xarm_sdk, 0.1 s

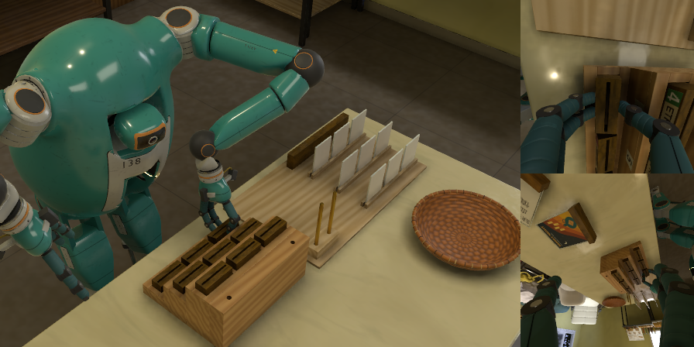R 379 -391 1094, 22 42 -88, -89 45 -1, 126, tips 0 -75 146, 12 74 147, -12 74 147. L 327 81 804, 28 -1 -96, 96 -1 28, 27, tips 0 22 145, 12 -22 146, -12 -22 146. Base. Camera 1138 -867 2025, -46 62 -64, 77 63 5
right.set_servo_cartesian([379.2, -390.8, 1094.3, -179.3, 28.5, -116.3])
right.set_gripper_position(850)
right.move_thumb(0.0, -74.9, 145.6)
right.move_index(11.5, 73.7, 146.7)
right.move_middle(-11.5, 73.7, 146.7)
left.set_servo_cartesian([326.7, 81.1, 804.0, 163.8, 0.3, 89.4])
left.set_gripper_position(180)
left.move_thumb(0.0, 21.8, 144.9)
left.move_index(11.5, -22.0, 146.0)
left.move_middle(-11.5, -21.9, 146.2)
base.move(0.0, 0.0, 0.0)

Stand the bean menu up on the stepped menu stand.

right.set_servo_cartesian([379.1, -390.7, 1094.1, -179.3, 28.5, -116.3])
right.move_index(11.5, 73.6, 146.8)
right.move_middle(-11.5, 73.6, 146.8)
left.set_servo_cartesian([326.1, 81.0, 803.4, 163.9, 0.4, 89.4])
left.set_gripper_position(82)
left.move_thumb(0.0, 13.8, 142.9)
left.move_index(11.5, -15.9, 144.9)
left.move_middle(-11.5, -15.8, 145.2)
